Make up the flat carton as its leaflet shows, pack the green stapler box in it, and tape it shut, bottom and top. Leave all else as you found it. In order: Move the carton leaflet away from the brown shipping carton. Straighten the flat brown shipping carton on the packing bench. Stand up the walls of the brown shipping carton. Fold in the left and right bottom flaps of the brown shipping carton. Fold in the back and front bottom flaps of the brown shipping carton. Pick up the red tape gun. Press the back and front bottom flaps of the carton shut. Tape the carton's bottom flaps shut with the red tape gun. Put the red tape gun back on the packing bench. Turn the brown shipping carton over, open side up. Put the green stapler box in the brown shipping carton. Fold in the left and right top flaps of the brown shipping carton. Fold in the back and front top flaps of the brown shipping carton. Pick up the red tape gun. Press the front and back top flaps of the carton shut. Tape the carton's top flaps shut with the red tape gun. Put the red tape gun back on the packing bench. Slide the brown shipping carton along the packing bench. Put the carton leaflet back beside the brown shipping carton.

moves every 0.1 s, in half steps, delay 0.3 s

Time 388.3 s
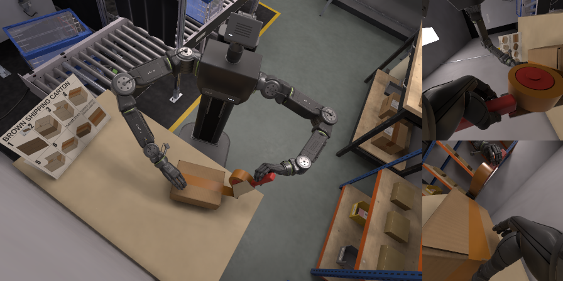C561 R508773334530592475571461441081t513490603i518588605m503590605r489590603l477588586e444702410 L592728323437542434578540451015t507479604i521452604m504450605r489449604l475448593e677713400

R514508498 L563530490525498549500t507455477m500506498e464618528
R514508498 L563540488523498548500t508455477i496513494e453618526
R513508501 L560548491520498545500i497516492r502513494e443612521
R508508500 L548552492516498539500t509456477e440602515
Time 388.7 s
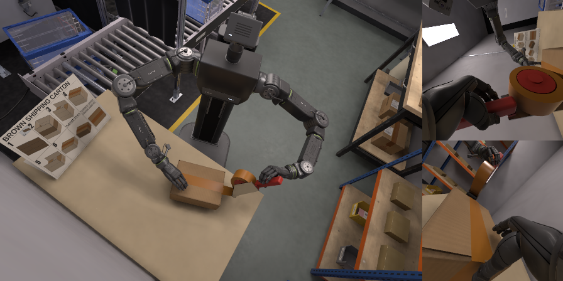C561 R510774333530592475571461441081t513490603i518588605m503590605r489590603l477588586e445704409 L599730321429534438566562458015t505479604i520452604m504450605r488449603l474448593e674728405

R506510500 L536556495515500533500e440588509
R504512501 L524554496511500528500t510455476e441576503
R502514501 L514550497508500523500e444562500
R502512501t501503501 L508540498506500517500t510455476r503513493e452548498
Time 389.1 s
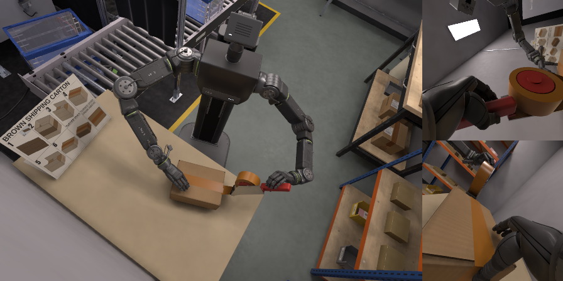C561 R512776333530592475571461441081t512488602i518588605m503590605r489590603l477588586e446705408 L608738320423524440551579465015t506480604i518453604m504450605r488449603l474448593e666744408

R501508504 L504528499t510455476l503507498e464534497
Rt501504501 Lt511455476
L500506502501500504500r501512494l503507498
Rt502503501i500501500m500499501
